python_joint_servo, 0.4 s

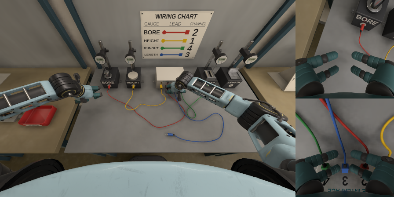R joints 50 37 -69 87 -138 67 138, 569 -183 20, 38 0 -92, -3 100 -1, 23, tips 19 -20 109, 19 19 109, -19 18 109, -19 -17 108. L joints 66 79 -83 127 -126 68 -16, 453 311 127, 41 7 -91, 31 -95 6, 26, tips 19 21 109, 19 -21 109, -19 -21 109, -19 21 109. Torso joints 792. Base. Head 0 57. Camera 123 1 619, 54 0 -84, 0 -100 0
right.servo_j([0.869, 0.651, -1.209, 1.512, -2.405, 1.173, 2.415])
right.gripper.move(0.023)
right.move_thumb(0.019, -0.020, 0.109)
right.move_index(0.019, 0.019, 0.109)
right.move_middle(-0.019, 0.018, 0.109)
right.move_ring(-0.019, -0.017, 0.108)
left.servo_j([1.147, 1.380, -1.447, 2.213, -2.204, 1.184, -0.277])
left.gripper.move(0.026)
left.move_thumb(0.019, 0.021, 0.109)
left.move_index(0.019, -0.021, 0.109)
left.move_middle(-0.019, -0.021, 0.109)
left.move_ring(-0.019, 0.021, 0.109)
torso.move(0.792)
base.move(0.000, 0.000, 0.000)
head.move(-0.002, 0.999)

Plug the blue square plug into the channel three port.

right.servo_j([0.873, 0.687, -1.199, 1.590, -2.398, 1.214, 2.438])
right.gripper.move(0.025)
right.move_thumb(0.019, -0.022, 0.109)
right.move_index(0.019, 0.022, 0.109)
right.move_middle(-0.019, 0.025, 0.110)
right.move_ring(-0.019, -0.026, 0.110)
head.move(-0.004, 0.998)
